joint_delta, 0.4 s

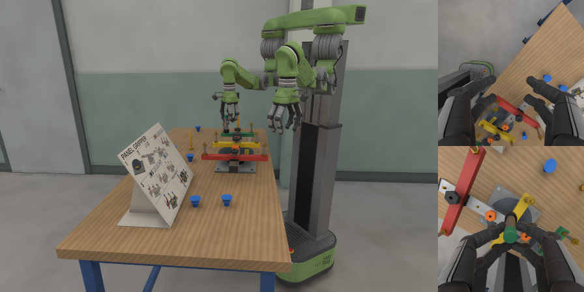R joints -26 -5 82 38 116 152 -127, 487 -4 238, -1 -1 -100, -1 -100 1, 12, tips 18 -14 146, 18 14 145, -18 5 143, -18 -6 143. L joints 27 -1 93 23 114 156 -89, 490 400 295, 0 0 -100, 100 7 0, 51, tips 18 33 147, 18 -33 147, -18 -34 146, -18 34 147. Torso joints 836. Base. Camera 1156 1146 572, -44 -83 -33, -88 47 -2

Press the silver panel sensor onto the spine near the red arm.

R411686286485593389572488t500514494i500480491m500489494r500511494 L500498503499499501499501t500500500i500500500m500500501r500500500 B500500500
